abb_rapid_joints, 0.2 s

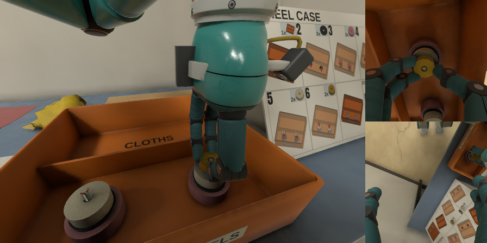R joints 110 52 -49 114 123 -110 7, 293 -83 343, 0 0 -100, 0 100 0, 126, tips 0 -75 146, 12 74 147, -12 74 147. L joints 70 53 -59 137 -98 99 -33, 288 130 68, 1 1 -100, -62 -79 -1, 17, tips 0 17 144, 12 -20 146, -12 -14 146. Torso joints 482. Base. Head 45 30. Camera 172 64 202, 61 61 -50, 71 -71 0
T_ROB_R: MoveAbsJ [110.5,51.8,-48.7,114.5,123.1,-109.8,7.3], vmax, fine, tool0;
T_ROB_R: g_MoveTo 126.1;
T_ROB_R: Set_thumb [0.0,-74.9,145.6];
T_ROB_R: Set_index [11.5,73.6,146.7];
T_ROB_R: Set_middle [-11.5,73.6,146.7];
T_ROB_L: MoveAbsJ [70.1,53.2,-58.8,137.0,-98.2,99.0,-32.6], vmax, fine, tool0;
T_ROB_L: g_MoveTo 16.9;
T_ROB_L: Set_thumb [0.0,17.0,144.4];
T_ROB_L: Set_index [11.5,-20.1,145.8];
T_ROB_L: Set_middle [-11.5,-14.0,145.6];
Set_torso [481.7];
Set_base [0.0,0.0,0.0];
Set_head [45.0,30.0];

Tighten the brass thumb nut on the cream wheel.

T_ROB_R: MoveAbsJ [110.5,51.9,-48.6,114.4,123.0,-109.9,7.2], vmax, fine, tool0;
T_ROB_L: MoveAbsJ [70.3,53.0,-59.2,136.6,-98.5,98.8,-36.2], vmax, fine, tool0;
T_ROB_L: g_MoveTo 2.1;
T_ROB_L: Set_thumb [0.0,-12.4,128.5];
T_ROB_L: Set_index [11.5,9.9,131.0];
T_ROB_L: Set_middle [-11.5,4.1,137.7];
